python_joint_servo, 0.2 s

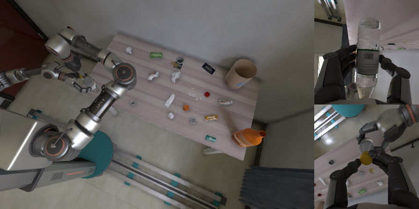R joints 91 24 -81 102 -87 99 -163, 458 -57 222, 1 0 -100, 49 87 0, 24, tips 0 -22 145, 23 13 144, 0 20 146, -23 77 145. L joints 41 36 -64 108 -100 38 57, 450 -48 85, 14 -87 -48, 99 16 0, 50, tips 0 36 144, 23 -30 146, 0 -31 146, -23 -29 146. Torso joints 593. Base. Camera 136 -627 1005, 32 11 -94, 30 -95 -1
right.servo_j([1.596, 0.417, -1.422, 1.776, -1.520, 1.719, -2.836])
right.gripper.move(0.024)
right.move_thumb(0.000, -0.022, 0.145)
right.move_index(0.023, 0.013, 0.144)
right.move_middle(0.000, 0.020, 0.146)
right.move_ring(-0.023, 0.077, 0.145)
left.servo_j([0.716, 0.630, -1.125, 1.886, -1.742, 0.662, 1.002])
left.gripper.move(0.050)
left.move_thumb(0.000, 0.036, 0.144)
left.move_index(0.023, -0.030, 0.146)
left.move_middle(0.000, -0.031, 0.146)
left.move_ring(-0.023, -0.029, 0.146)
torso.move(0.593)
base.move(0.000, 0.000, 0.000)

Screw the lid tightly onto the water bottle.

right.servo_j([1.592, 0.418, -1.424, 1.772, -1.517, 1.720, -2.790])
right.gripper.move(0.009)
right.move_thumb(0.000, -0.001, 0.136)
right.move_index(0.023, 0.002, 0.139)
right.move_middle(0.000, 0.000, 0.138)
right.move_ring(-0.023, 0.079, 0.144)
left.servo_j([0.718, 0.630, -1.125, 1.886, -1.743, 0.663, 1.003])
left.gripper.move(0.035)
left.move_thumb(0.000, 0.007, 0.136)
left.move_index(0.023, -0.014, 0.142)
left.move_middle(0.000, -0.016, 0.143)
left.move_ring(-0.023, -0.013, 0.142)
